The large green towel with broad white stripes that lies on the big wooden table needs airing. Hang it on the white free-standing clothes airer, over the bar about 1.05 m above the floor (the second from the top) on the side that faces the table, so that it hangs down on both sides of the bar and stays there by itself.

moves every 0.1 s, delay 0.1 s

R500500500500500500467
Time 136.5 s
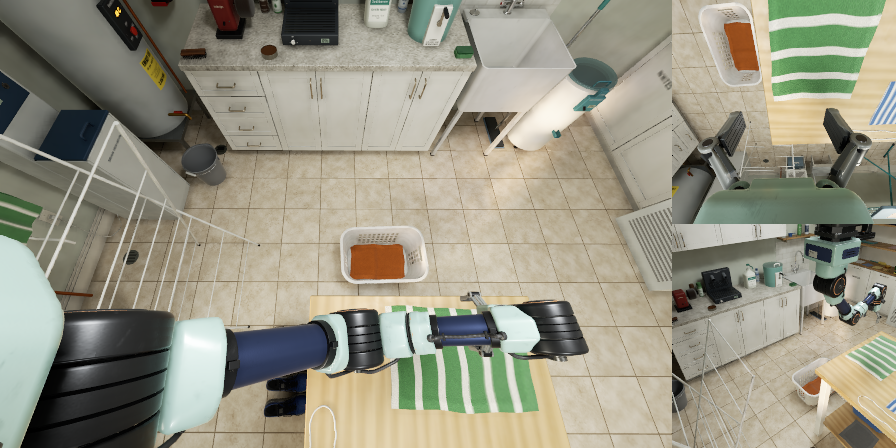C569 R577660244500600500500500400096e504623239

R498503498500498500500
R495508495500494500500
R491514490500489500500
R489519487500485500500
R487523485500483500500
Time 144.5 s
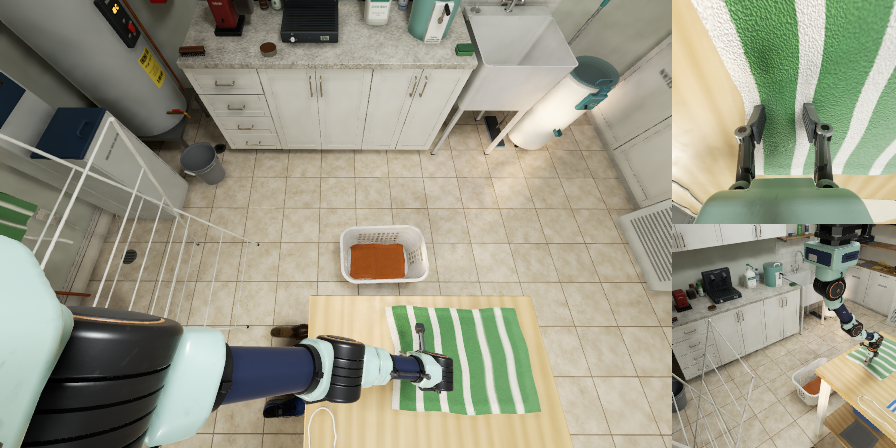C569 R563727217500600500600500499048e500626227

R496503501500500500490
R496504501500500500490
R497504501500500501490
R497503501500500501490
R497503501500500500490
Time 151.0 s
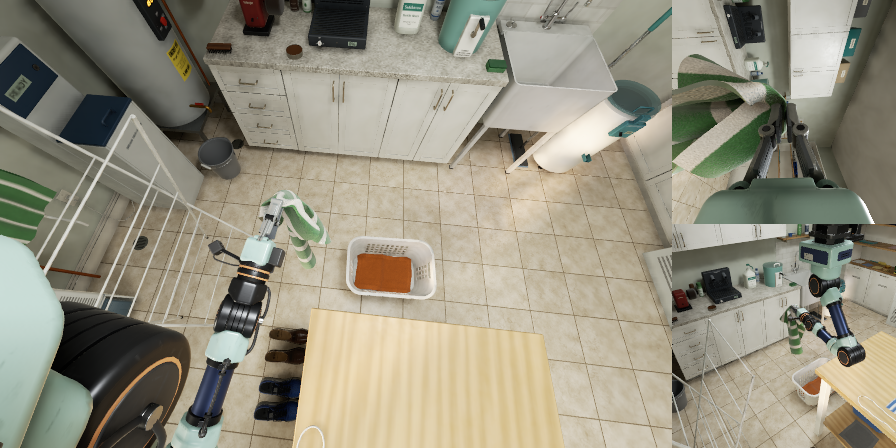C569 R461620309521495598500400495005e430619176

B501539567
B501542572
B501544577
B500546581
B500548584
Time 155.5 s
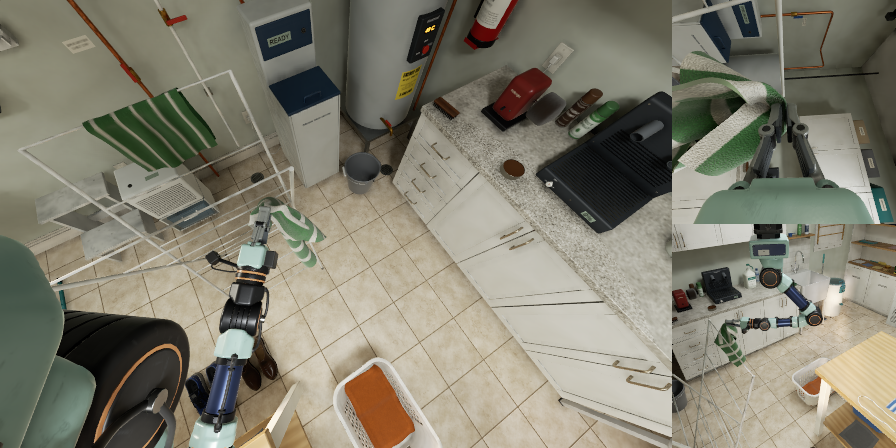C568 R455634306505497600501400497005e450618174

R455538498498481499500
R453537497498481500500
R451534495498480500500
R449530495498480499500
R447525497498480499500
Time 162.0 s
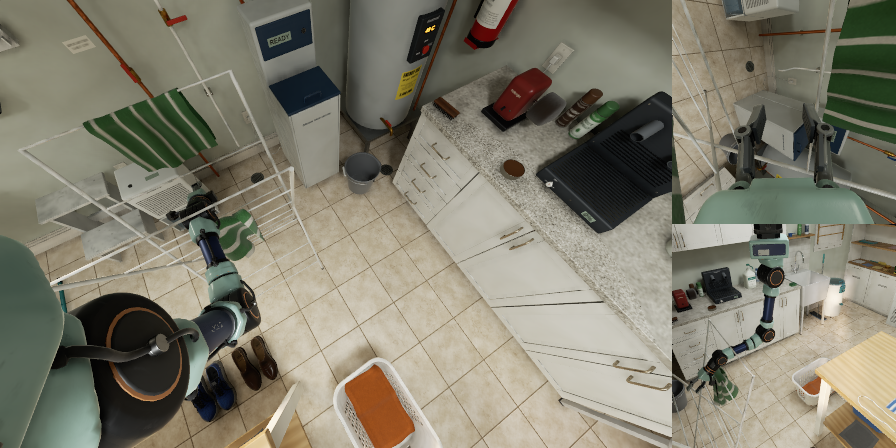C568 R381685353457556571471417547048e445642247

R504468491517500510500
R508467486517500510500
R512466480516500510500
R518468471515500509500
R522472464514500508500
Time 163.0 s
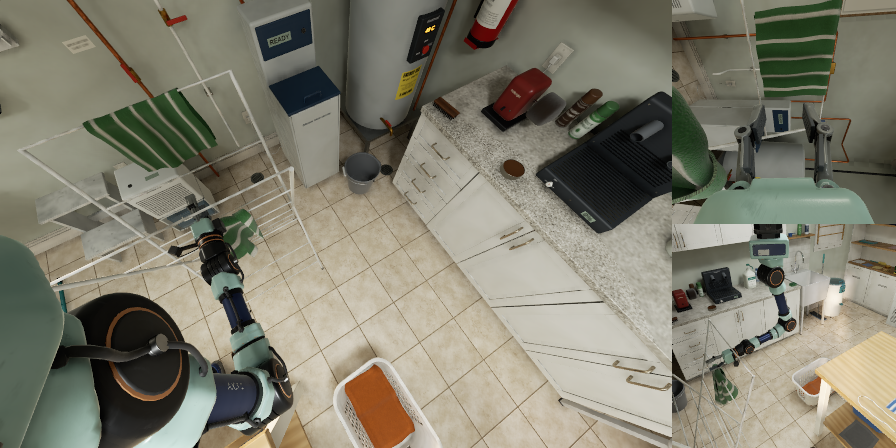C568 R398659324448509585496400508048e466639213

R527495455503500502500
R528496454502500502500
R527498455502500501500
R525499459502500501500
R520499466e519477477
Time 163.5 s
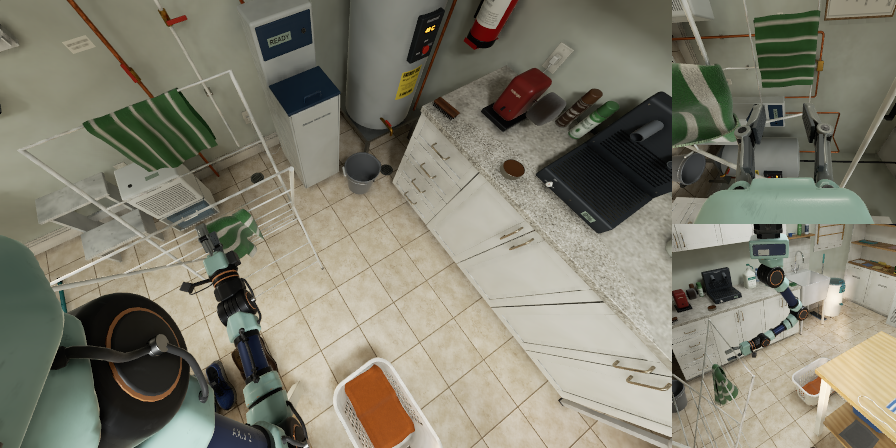C568 R413656299448504585498400503048e480624189

R515500474e517482485
R512501482e512487490
R506500490e506493495
hold
hold
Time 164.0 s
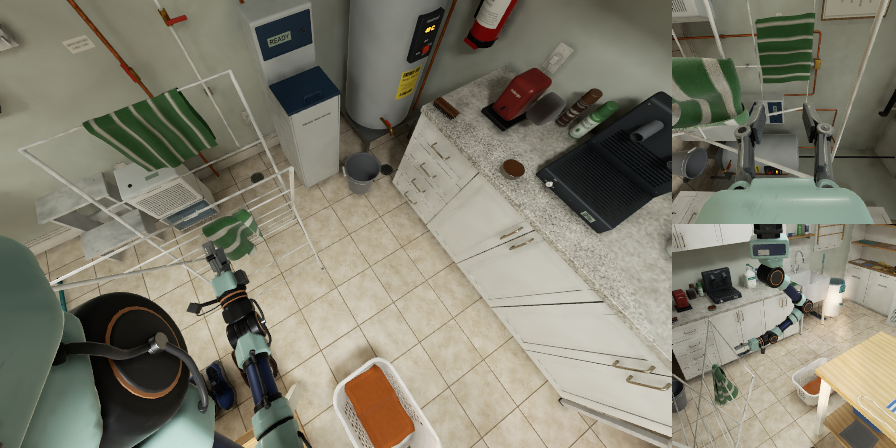C568 R418656290448503585498400503048e485618184

hold
hold
hold
hold
hold
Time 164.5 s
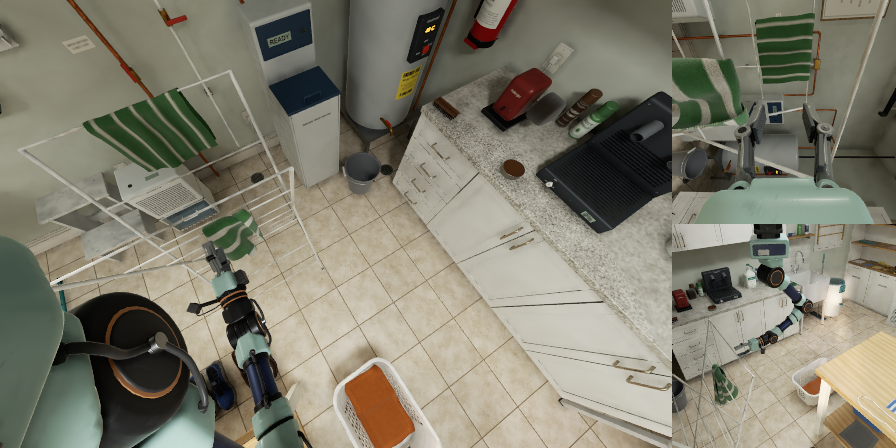C568 R418656290448503585498400503048e485618184

hold
hold
hold
hold
hold
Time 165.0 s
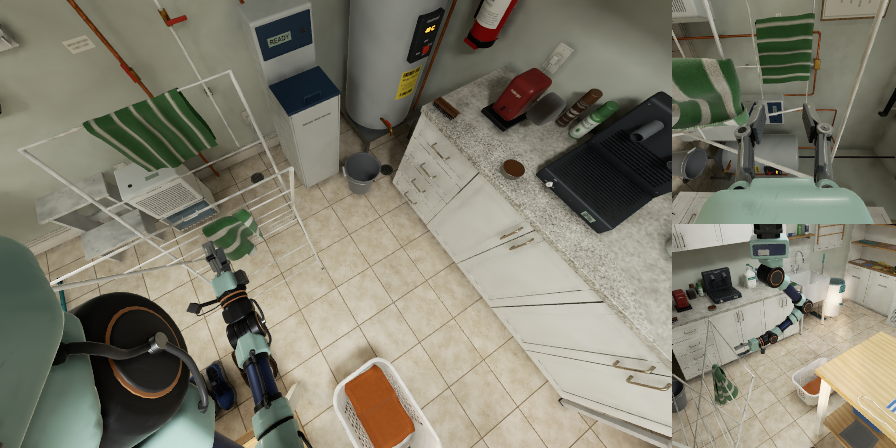C568 R418656290448503585498400503048e485618184

done
